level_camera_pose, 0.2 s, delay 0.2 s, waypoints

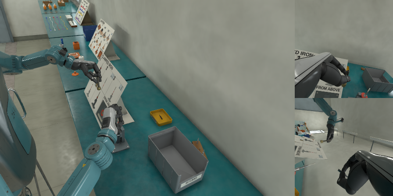R -76 525 656, 47 40 79, -27 -78 56, 0, tips 19 37 106, 19 53 109, 6 45 63. L -213 493 864, 58 57 -57, -70 0 -71, 0, tips 15 -37 125, 16 -57 126, 7 -44 68. Base. Camera 788, 3 56 83, 100 -5 0
R481631414547540579473422556000t500500500i500500500m500500500 L447623466558557443430500429000t500500500i500500500m500500500 B500500500

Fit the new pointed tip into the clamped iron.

R470631423553525581435450558000t500505498i501496498m500499500 L447623466558557442429500429001t501494499i500505498m500500501 B500500501
